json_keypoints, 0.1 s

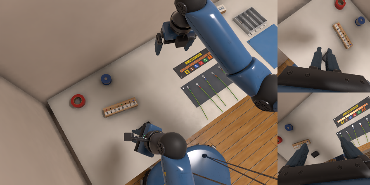R 576 3 272, 5 3 -100, -21 -98 -4, 94. L 367 237 139, 41 32 -86, 71 -70 8, 17. Camera 267 267 876, 32 -14 -94, -41 -91 0
{"right": {"points": [570.1, -0.9, 392.2, 587.9, 58.4, 274.7, 563.8, -53.0, 270.2]}, "left": {"points": [318.6, 198.7, 242.1, 380.4, 224.2, 140.8, 354.2, 249.8, 137.9]}}

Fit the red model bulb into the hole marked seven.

{"right": {"points": [570.0, -0.5, 392.2, 587.7, 58.8, 274.6, 563.7, -52.6, 270.1]}, "left": {"points": [355.6, 193.4, 215.5, 425.6, 228.6, 123.0, 401.8, 254.0, 121.2]}}
